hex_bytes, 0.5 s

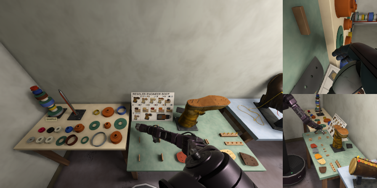R 12 772 439, 1 73 68, -100 -1 2, 81, tips 13 -17 100, 18 96 100, 4 96 101, -10 97 98, -23 95 81. Base. Camera 820, 0 65 76, 100 0 0

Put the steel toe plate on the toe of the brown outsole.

8077ED814800800800006800800800800800800800800800800800800800800800800800800
